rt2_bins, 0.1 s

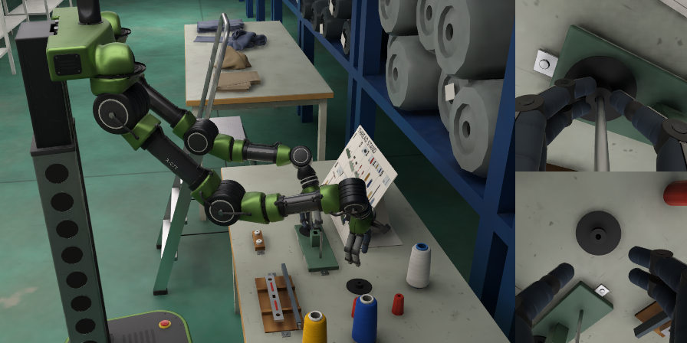R 682 -448 857, 0 0 -100, -77 -64 0, 51, tips 0 -35 145, 12 34 146, -12 34 146. L 654 -138 776, -2 -2 -100, 19 -98 2, 14, tips 0 17 145, 12 -13 146, -12 -16 146. Base. Camera 38 -1706 1802, 24 87 -44, 96 -28 -2

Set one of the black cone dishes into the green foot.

0 130 128 115 128 128 128 151 128 128 128 128 128 128 128 128 128 127 128 130 128 128 128 255 128 132 130 128 126 128 128 124 129 128 128 128
